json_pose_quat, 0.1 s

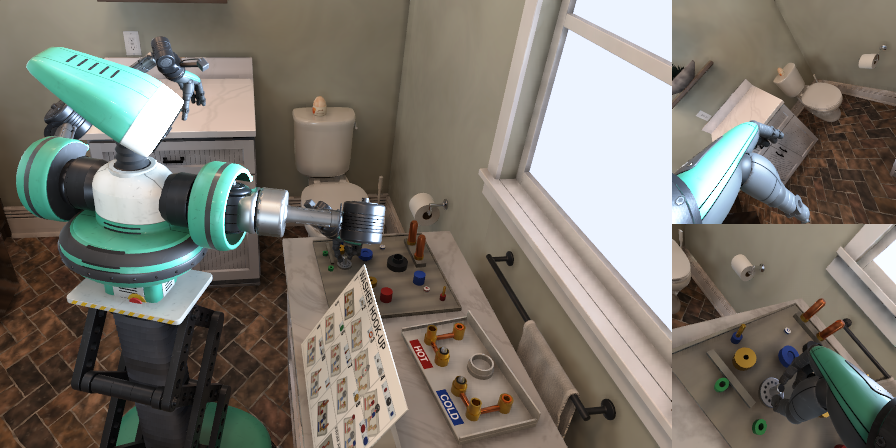R 420 -416 843, 0 0 -100, 66 -75 0, 8, tips 15 30 124, 16 63 125, 6 43 74, -10 40 66, -22 39 59. L 490 83 1238, 0 0 -100, -100 0 0, 96, tips 15 12 123, 21 -106 124, 4 -106 125, -13 -107 122, -28 -104 102. Base. Camera -918 -646 1884, 81 16 -56, 22 -97 4
{"right": {"position": [0.420, -0.416, 0.843], "rotation": [0.002, 0.935, 0.354, -0.002], "gripper": 0.008, "thumb": [0.015, 0.030, 0.124], "index": [0.016, 0.063, 0.125], "middle": [0.006, 0.043, 0.074], "ring": [-0.010, 0.040, 0.066], "little": [-0.022, 0.039, 0.059]}, "left": {"position": [0.490, 0.083, 1.238], "rotation": [0.001, 0.707, -0.707, 0.000], "gripper": 0.096, "thumb": [0.015, 0.012, 0.123], "index": [0.021, -0.106, 0.124], "middle": [0.004, -0.106, 0.125], "ring": [-0.013, -0.107, 0.122], "little": [-0.028, -0.104, 0.102]}, "base": [0.000, 0.000, 0.000]}

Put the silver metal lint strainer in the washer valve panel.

{"right": {"position": [0.420, -0.416, 0.844], "rotation": [0.002, 0.935, 0.354, -0.001], "gripper": 0.005, "thumb": [0.015, 0.032, 0.124], "index": [0.015, 0.061, 0.125], "little": [-0.021, 0.039, 0.059]}}
